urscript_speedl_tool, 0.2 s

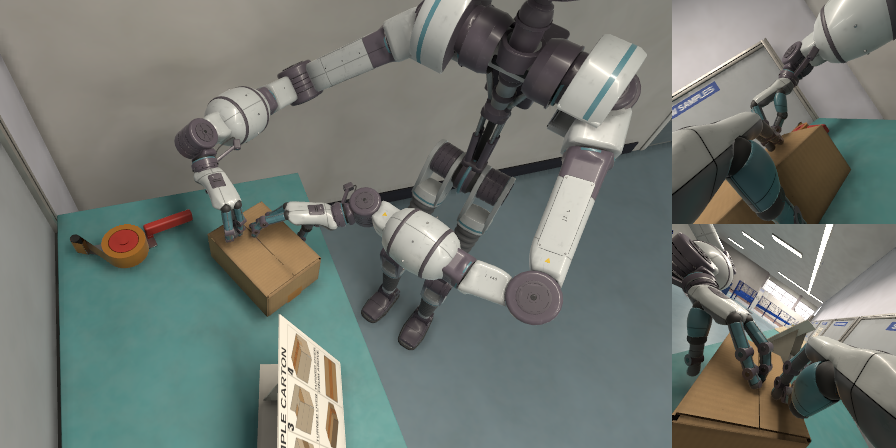R -149 1016 727, 17 91 -38, 41 -42 -81, 0, tips 21 65 147, 35 56 151, 5 64 154. L -40 1056 759, -57 82 -11, 80 58 15, 119, tips 21 14 152, 30 -128 154, 6 -126 154. Base. Camera 1137, 9 79 61, 99 -11 0

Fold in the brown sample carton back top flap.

speedl(in_tool([0.000, 0.000, 0.000, 0.00, 0.00, 0.00]), a=5) # right
rq_move(255) # right
set_thumb([-0.011, -0.048, 0.026]) # right
set_index([0.006, 0.040, 0.021]) # right
set_middle([-0.001, 0.016, 0.009]) # right
speedl(in_tool([-0.001, 0.001, 0.004, 0.00, 0.00, 0.00]), a=5) # left
rq_move(1) # left
set_thumb([0.000, 0.000, 0.000]) # left
set_index([0.000, 0.000, 0.000]) # left
set_middle([-0.002, -0.007, -0.004]) # left
set_base([0.000, 0.000, 0.00])
